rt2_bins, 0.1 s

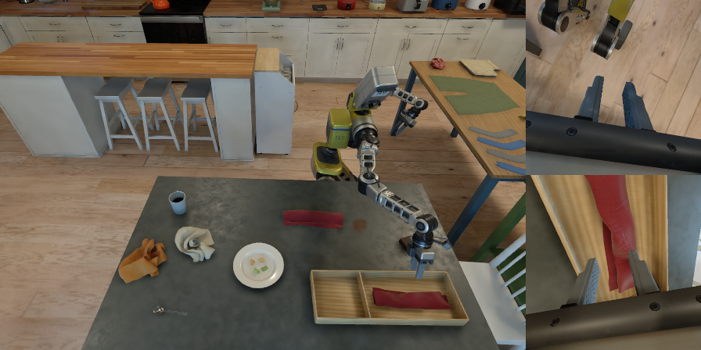R 149 -837 127, 2 -38 -93, 5 -92 38, 38. L 335 184 81, -49 -10 -87, -26 96 4, 26. Base. Camera -387 -1493 1210, -6 73 -68, 100 7 -1

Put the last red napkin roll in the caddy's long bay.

0 128 128 128 128 128 128 166 128 128 128 128 128 128 195 125 128 128
